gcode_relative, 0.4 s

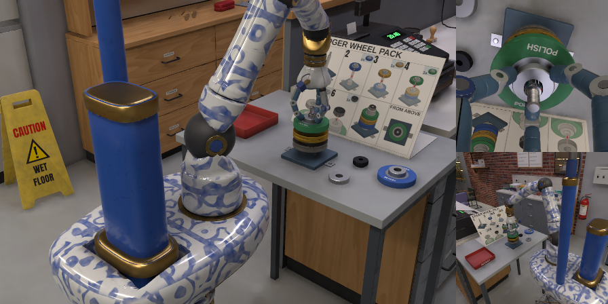R 490 18 133, 0 -1 -100, 31 95 -1, 39, tips 0 -26 147, 25 15 146, -24 14 146. Base. Camera -687 -736 726, 66 60 -45, 67 -74 -2

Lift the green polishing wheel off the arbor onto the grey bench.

G91 G1 X0.6 Y0.1 Z43.8 A0.0 B0.0 C0.0 S24.6
M100 (thumb) 0.0 -1.1 0.0
M100 (index) 2.2 0.2 0.2
M100 (middle) -1.1 1.0 1.0
